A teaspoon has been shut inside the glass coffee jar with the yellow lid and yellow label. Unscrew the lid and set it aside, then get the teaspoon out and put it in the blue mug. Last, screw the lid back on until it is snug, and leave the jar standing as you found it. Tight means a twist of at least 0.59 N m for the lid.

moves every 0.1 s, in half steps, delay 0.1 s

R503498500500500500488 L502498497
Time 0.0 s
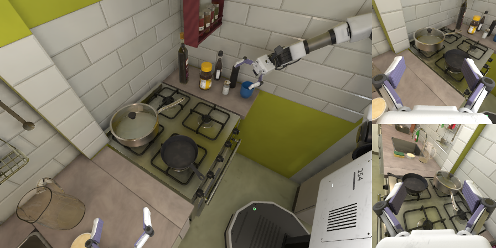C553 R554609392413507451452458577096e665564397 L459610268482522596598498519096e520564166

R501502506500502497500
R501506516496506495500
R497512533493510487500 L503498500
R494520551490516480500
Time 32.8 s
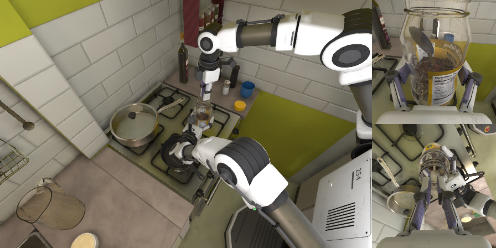C553 R514615373498600500538500407011e586547337 L515650375547503588588500453076e528590289

R502500497499500502500
hold
hold
hold
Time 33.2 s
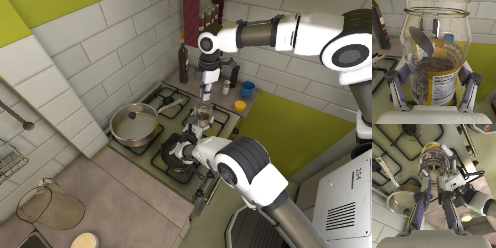C553 R514616373497600499538500407011e586547337 L515650375547503588588500453076e528590289

hold
hold
R504498498
hold
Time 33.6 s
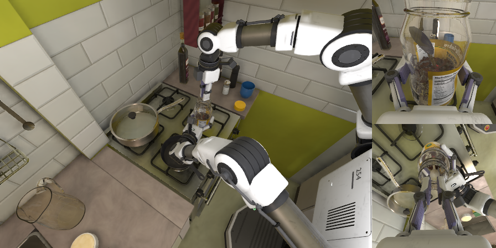C553 R514616373497600499538500407011e586547337 L515650375547503588588500453076e528590289

hold
hold
R501510496499494502500
R501526496499490504500
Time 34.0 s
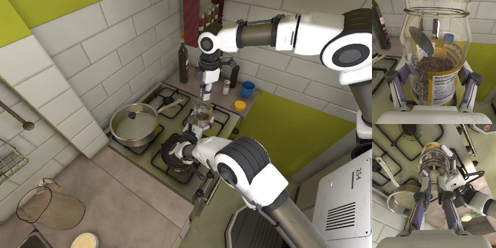C553 R514616373497600499538500407011e586547337 L515650375547503588588500453076e528590289

R500544497498490506500
R500554497499494504500
R499558494499496502500
R499556494
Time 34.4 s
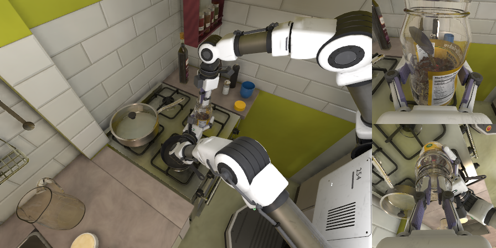C553 R514626373494600497543500410011e585548338 L515650375547503588588500453076e528590289

R499550494
R501540496
R501530496
R501526496
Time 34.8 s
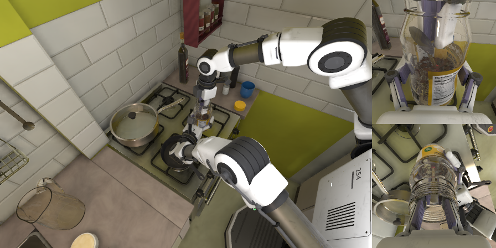C553 R513636372495600497544499410011e582551339 L515650375547503588588500453076e528590289

R501522496
R501522496
R501518496
R501514496500500500495
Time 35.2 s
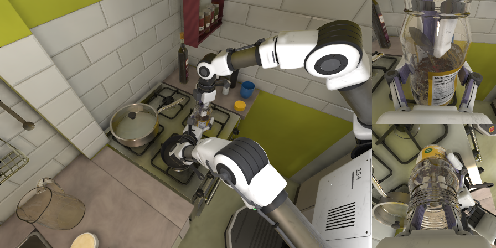C553 R513639372495600497544500410010e581553339 L515651375547504588588499453076e528590289

R502510497499500502495
R502506497500502503494
hold
R501506496500500500500
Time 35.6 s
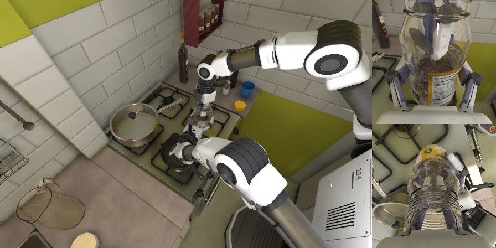C553 R513640372494600497544500410005e580553339 L515651375547504588588500453076e528590289

hold
hold
R502508497
hold
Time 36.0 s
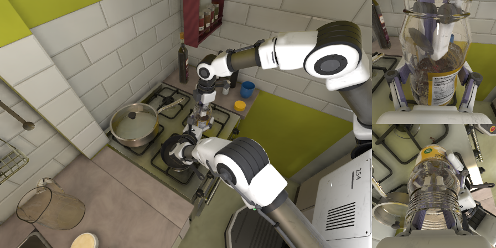C553 R513640372494600497544500410005e580553339 L515651375547503588588499453076e528590289

hold
hold
hold
hold
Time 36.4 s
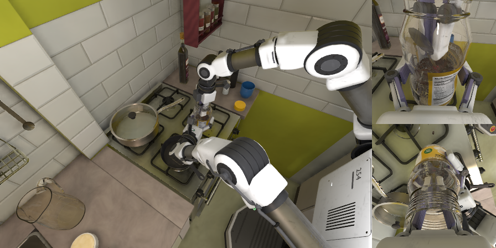C553 R513640372494600498544500410005e580553339 L515650375547503588588499453076e528590289

hold
hold
hold
hold
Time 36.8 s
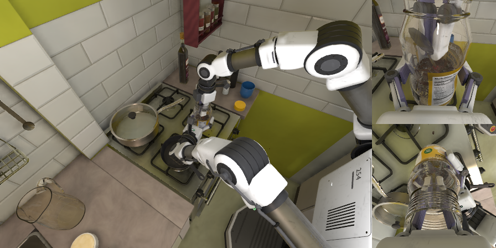C553 R513640372494600498544500410005e580553339 L515650375547503588588499453076e528590289

hold
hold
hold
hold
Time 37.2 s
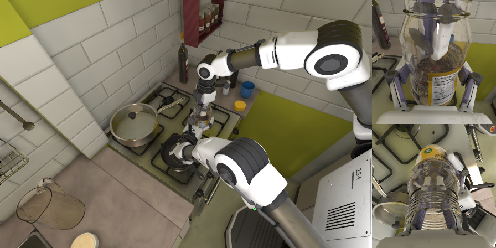C553 R513640372494600498544500410005e580553339 L515650375547503588588500453076e528590289

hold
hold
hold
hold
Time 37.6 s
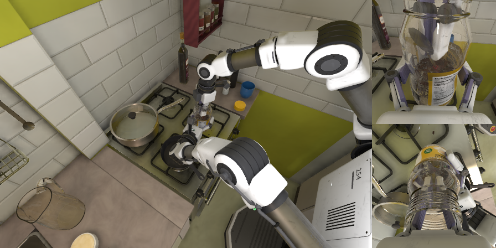C553 R513640372494600498544500410005e580553339 L515650375547503588588500453076e528590289

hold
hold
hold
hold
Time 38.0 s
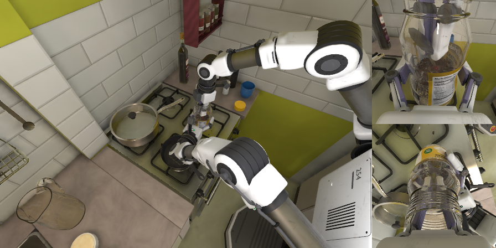C553 R513640372494600498544500410005e580553339 L515650375547503588588500453076e528590289

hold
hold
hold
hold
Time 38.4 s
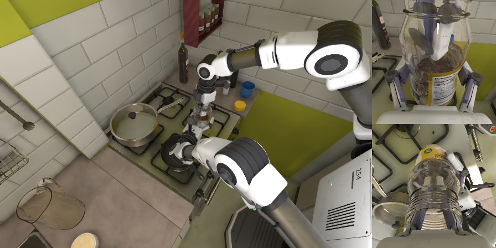C553 R513640372494600498544500410005e580553339 L515650375547503588588500453076e528590289

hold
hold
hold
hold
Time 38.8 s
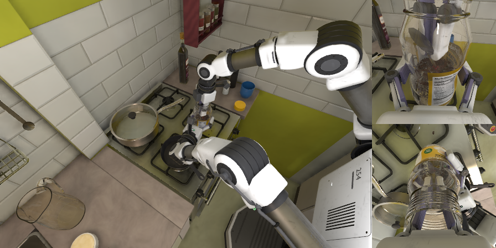C553 R513640372494600498544500410005e580553339 L515650375547503588588500453076e528590289

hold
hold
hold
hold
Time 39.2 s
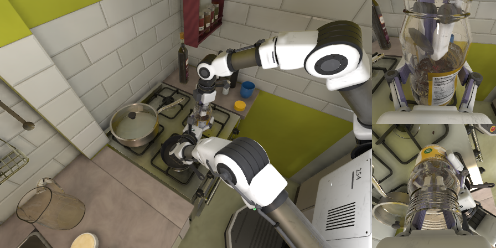C553 R513640372494600498544500410005e580553339 L515650375547503588588499453076e528590289

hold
R502502497500500500510
R502496497500500500506
R504496498500500497500
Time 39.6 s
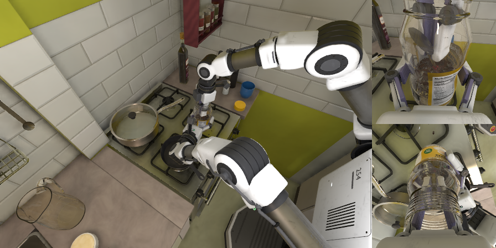C553 R513639372494600498544500410014e581553339 L515650375547503588588500453076e528590289

R506498499502500494497
R506504499
R504510498
R502512497
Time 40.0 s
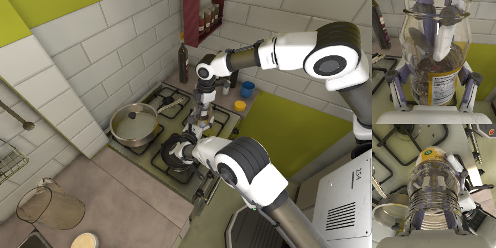C553 R513639373497600499544500410009e580553338 L515650375547503588588500453076e528590289

R502512497
R505510496
R505508496500500497495
hold
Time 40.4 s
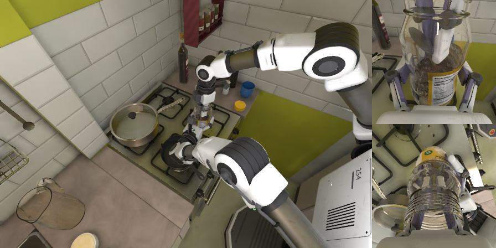C553 R514641373497600499544500410009e580554339 L515650375547504588588500453076e528590289

hold
hold
hold
hold
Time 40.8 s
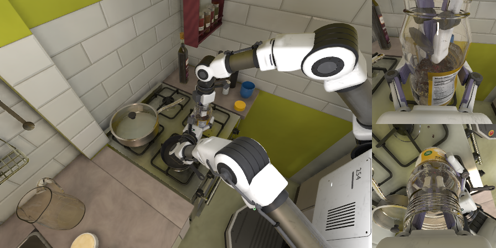C553 R513641372498600499544500410005e579554339 L515650375547504588588500453076e528590289

hold
hold
hold
hold
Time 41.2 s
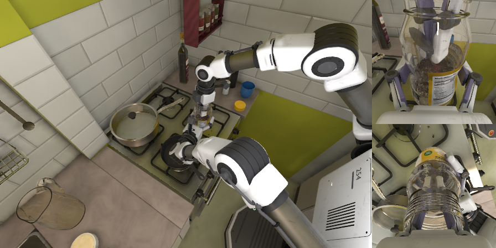C553 R513641372498600499544500410005e579554339 L515650375547504588588500453076e528590289

hold
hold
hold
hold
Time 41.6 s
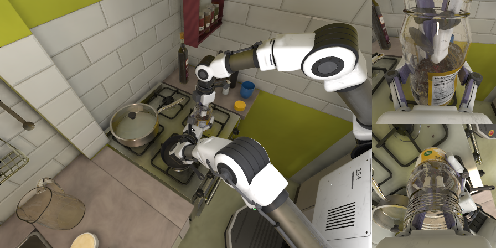C553 R513641373498600499544500410005e579554339 L515650375547503588588500453076e528590289

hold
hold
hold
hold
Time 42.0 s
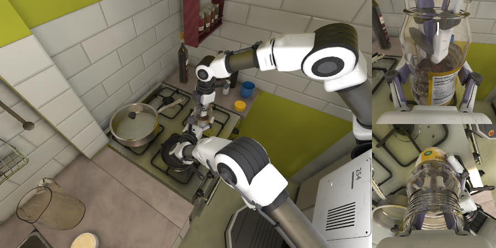C553 R513641373498600499544500410005e579554339 L515650375547503588588500453076e528590289

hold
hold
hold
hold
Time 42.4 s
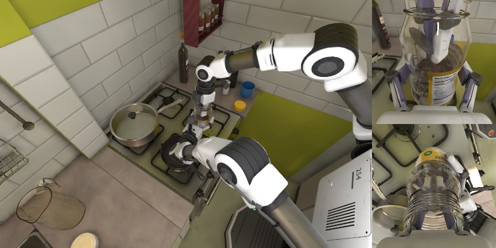C553 R513641373498600499544500410005e579554339 L515650375547503588588500453076e528590289

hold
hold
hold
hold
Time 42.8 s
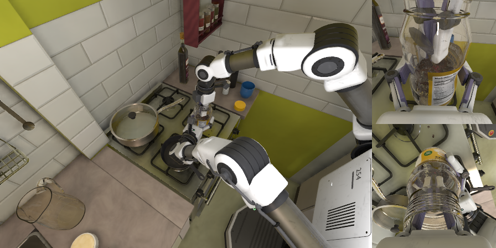C553 R513641373498600499544500410005e579554339 L515650375547503588588500453076e528590289

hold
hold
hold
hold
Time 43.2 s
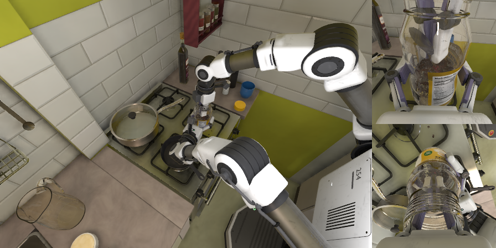C553 R513641373498600499544500410005e579554339 L515650375547503588588500453076e528590289

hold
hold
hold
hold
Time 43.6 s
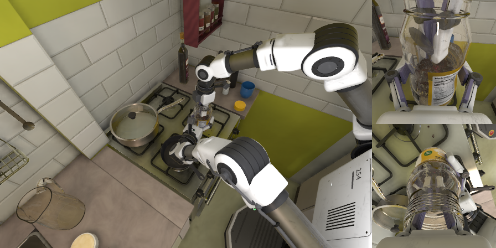C553 R513641373498600499544500410005e579554339 L515650375547503588588500453076e528590289

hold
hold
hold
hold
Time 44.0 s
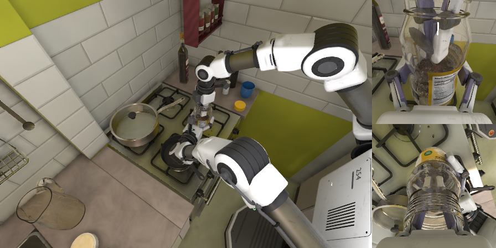C553 R513641373498600499544500410005e579554339 L515650375547503588588500453076e528590289

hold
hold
R504500498
R504494498501500498500
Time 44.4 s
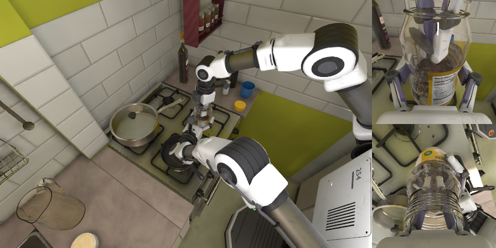C553 R513641373498600499544500410005e579554339 L515650375547503588588500453076e528590289

R508490499503500492500
R513488500505500486500
R512482501505500486500
R510476500504502491500
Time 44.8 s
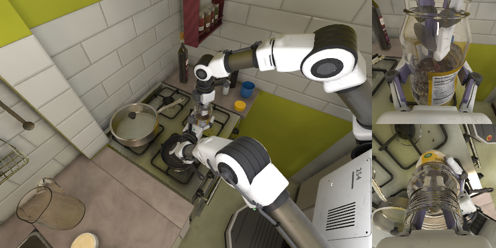C553 R515639373503600501544500410005e579554338 L515649375547503588588500453076e529590289

R507470498504500495500
R507466498
R504466498
R502464497
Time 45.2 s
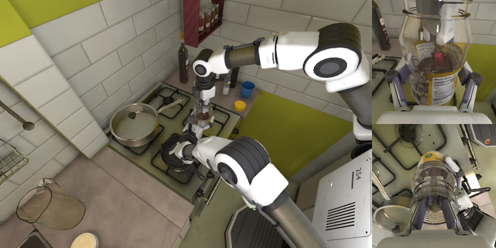C553 R515633373505600503544500410005e580553337 L515649375547503588588500453076e528590289

R500462497499500502500
R498456496498500503500
R495450494498500503500
R494446491499500504500
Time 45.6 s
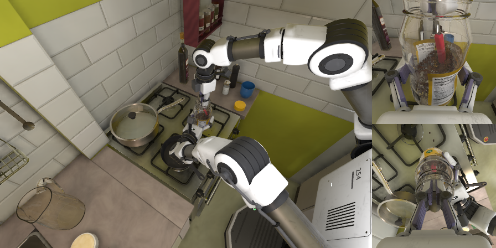C553 R514625373503600501544500410005e581551337 L515650375547503588588500453076e528590289

R492442491
R492434491499500502500
R489426492499500502500
R489420492
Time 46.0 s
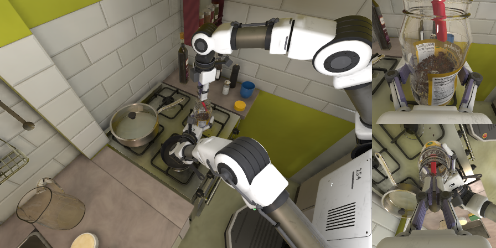C553 R512613372501600501544500410005e583550337 L515650375547503588588500453076e528590289

R490420490
R492422491
R493440492
R496462495
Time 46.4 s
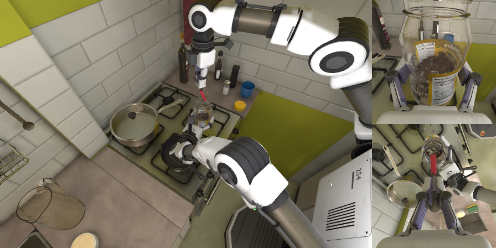C553 R509597370501600501544500410005e582551338 L515650375547503588588500453076e528590289

R499482494
hold
hold
hold
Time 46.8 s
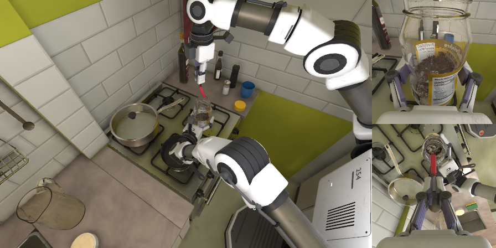C553 R509593370501600500544500410005e581553339 L515650375547503588588500453076e528590289

hold
hold
R505500496
hold
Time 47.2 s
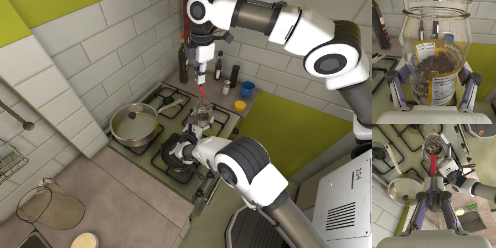C553 R508593370501600500544500410005e581553339 L515650375547503588588500453076e528590289

hold
hold
R514498505500496500500
R525500517500490500500
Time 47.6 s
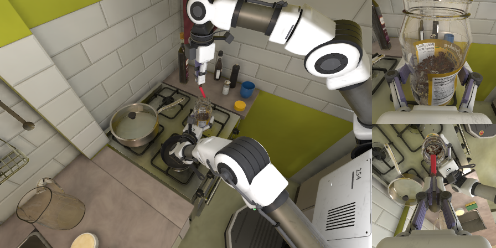C553 R509594370501600500544500410005e581553339 L515650375547503588588500453076e528590289

R545500537500480500500
R563502553500472500500
R576506565500466500500
R581514569500464500500
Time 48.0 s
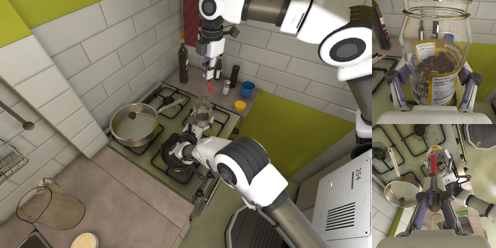C553 R518595379501600500558499419005e587547342 L515650375547503588588500453076e528590289

R579520571502462501500
R579526571502462501500
R578530569501462498500
R578532569501462498500
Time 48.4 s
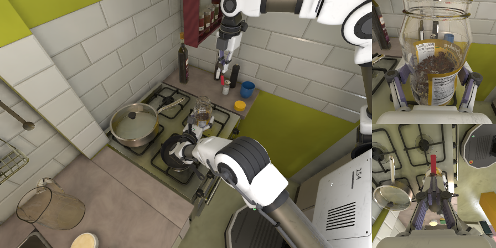C553 R535600395500600499578500437005e600540350 L515650375547503588588500453076e528590289

R576534568501462498500
R578536569503460500500
R578536569503460500500
R578534569503462500500
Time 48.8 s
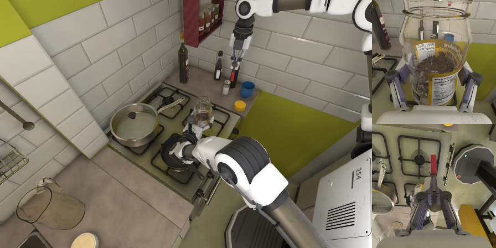C553 R550608410500600499592500462005e612539361 L515650375547503588588500453076e528590289

R576534568501464498500
R578534569501462498500
R578536569503462500500
R577536571503462500500
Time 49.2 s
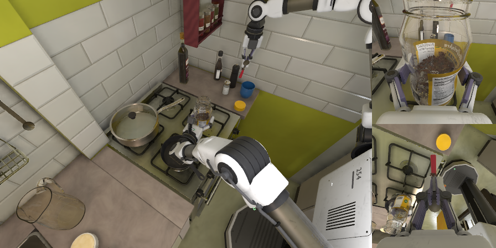C553 R566616425500600499599500488005e625542374 L515650375547503588588500453076e528590289

R575540567501462498500
R572546565501462498500
R565554560503462500500
R560560553503462500500
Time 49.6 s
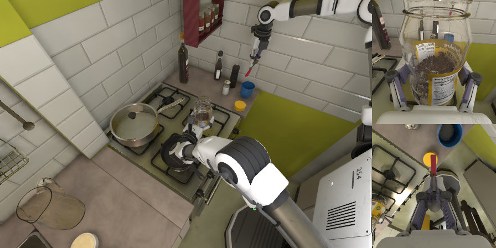C553 R581625439499600499599501516005e637549386 L515650375547503588588500453076e528590289

R553568546503464500500
R544566538503468500500
R531552526501476498500
R517532513501484498500
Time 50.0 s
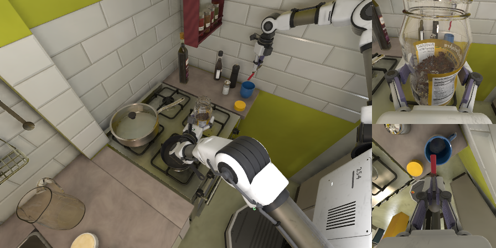C553 R591639449499600499592501540005e644558395 L515650375547503588588500453076e528590289

R509514502
R505502496503498500500
hold
hold
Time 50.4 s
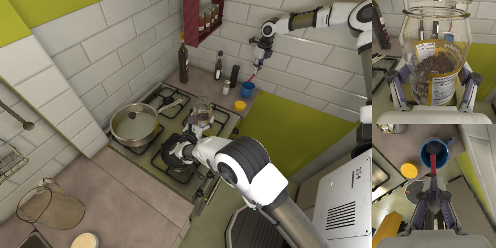C553 R592643450500600500590500544005e645561397 L515650375547503588588500453076e528590289

R501496498
hold
hold
hold
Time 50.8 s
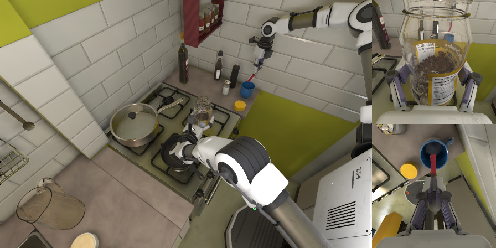C553 R592643450500600500590500544005e645561397 L515650375547503588588500453076e528590289

hold
R499494494
hold
hold
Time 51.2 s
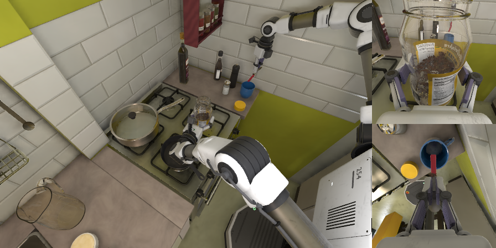C553 R592642450500600500590500544005e645560397 L515650375547503588588500453076e528590289

hold
R504508495
R504524495
R504548495
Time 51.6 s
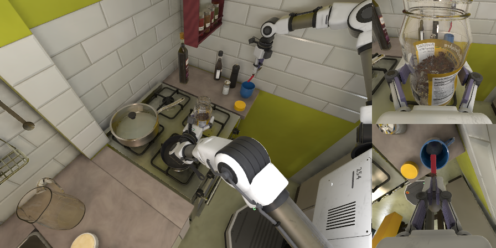C553 R592644450500600500590500544005e645561397 L515650375547503588588500453076e528590289

R505568496
R502576497
R502572497
R502554497
